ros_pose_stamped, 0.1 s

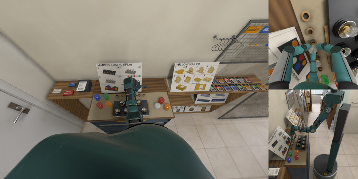R 522 226 68, 0 0 -100, -96 26 0, 18, tips 0 -18 151, 15 9 151, -15 8 151. Base. Head 25 55. Camera 95 31 801, 51 24 -82, 43 -90 0
pose: {position: {x: 0.5221, y: 0.2256, z: 0.0682}, orientation: {x: -0.607, y: 0.795, z: 0.000, w: 0.003}}
gripper: {position: 0.0183}
thumb: {thumb_x: 0.0000, thumb_y: -0.0178, thumb_z: 0.1511}
index: {index_x: 0.0153, index_y: 0.0088, index_z: 0.1509}
middle: {middle_x: -0.0146, middle_y: 0.0084, middle_z: 0.1509}
base: {forward: 0.0000, left: 0.0000, turn_left: 0.000}
head: {pan: 0.445, tilt: 0.965}

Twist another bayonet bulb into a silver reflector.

pose: {position: {x: 0.5154, y: 0.2258, z: 0.0971}, orientation: {x: -0.627, y: 0.779, z: 0.000, w: 0.002}}
gripper: {position: 0.0037}
thumb: {thumb_x: 0.0000, thumb_y: 0.0005, thumb_z: 0.1417}
index: {index_x: -0.0083, index_y: -0.0043, index_z: 0.1358}
middle: {middle_x: 0.0088, middle_y: -0.0047, middle_z: 0.1360}
head: {pan: 0.443, tilt: 0.965}
